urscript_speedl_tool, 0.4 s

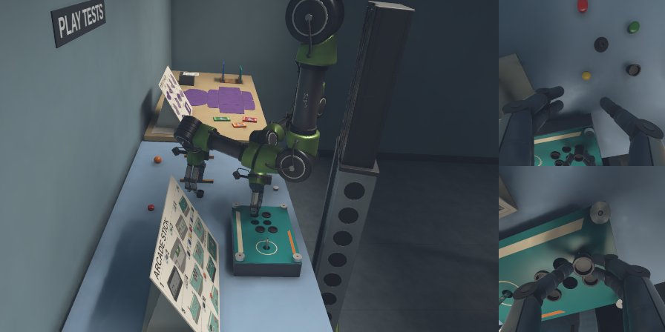R 81 729 1100, 1 100 0, 17 0 99, 24, tips 0 -20 145, 12 21 146, -12 21 146. L -128 677 1146, 0 100 0, 26 0 97, 52, tips 0 35 145, 12 -34 147, -12 -34 146. Base. Camera 820, 4 46 89, 100 -8 0

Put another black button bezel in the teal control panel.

speedl(in_tool([-0.002, 0.000, 0.015, 0.00, 0.00, 0.00]), a=5) # right
rq_move(235) # right
set_thumb([0.000, 0.000, 0.000]) # right
set_index([0.000, 0.000, 0.000]) # right
set_middle([0.000, 0.000, 0.000]) # right
speedl(in_tool([0.000, 0.000, 0.000, 0.00, 0.00, 0.00]), a=5) # left
rq_move(149) # left
set_thumb([0.000, 0.000, 0.000]) # left
set_index([0.000, 0.000, 0.000]) # left
set_middle([0.000, 0.000, 0.000]) # left
set_base([0.000, 0.000, 0.000])
